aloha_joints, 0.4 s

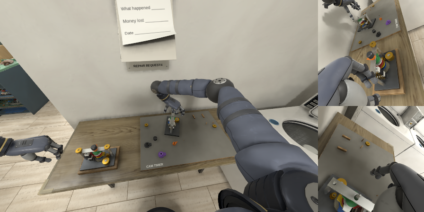R joints 92 28 -111 67 85 -108 156, 578 -300 1014, -2 0 -100, -49 -87 1, 96, tips 15 -12 123, 24 105 125, 6 105 125, -10 40 66, -22 39 59. L joints 75 74 -82 94 123 -65 -68, 483 329 1044, 1 -7 -100, -20 98 -7, 18, tips 15 -30 124, 24 -63 126, 6 -63 125, -10 -40 66, -21 -39 60. Torso joints 791. Base. Camera 130 -29 1511, 71 -27 -65, -35 -94 0
[1.312, 1.285, -1.432, 1.642, 2.151, -1.140, -1.195, 0.19, 0.015, -0.030, 0.124, 0.024, -0.063, 0.126, 0.006, -0.063, 0.125, -0.010, -0.040, 0.066, -0.021, -0.039, 0.060, 1.610, 0.490, -1.929, 1.167, 1.492, -1.884, 2.719, 1.00, 0.015, -0.012, 0.123, 0.024, 0.105, 0.125, 0.006, 0.105, 0.125, -0.010, 0.040, 0.066, -0.022, 0.039, 0.059, 0.791, 0.000, 0.000, 0.000]

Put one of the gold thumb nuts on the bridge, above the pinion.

[1.316, 1.285, -1.430, 1.642, 2.152, -1.144, -1.192, 0.19, 0.015, -0.030, 0.125, 0.024, -0.064, 0.126, 0.006, -0.064, 0.125, -0.010, -0.040, 0.066, -0.021, -0.039, 0.060, 1.709, 0.453, -2.019, 1.243, 1.507, -1.828, 2.610, 0.76, 0.015, 0.006, 0.125, 0.024, 0.093, 0.126, 0.006, 0.093, 0.125, -0.010, 0.040, 0.065, -0.021, 0.039, 0.059, 0.788, 0.000, 0.000, 0.000]
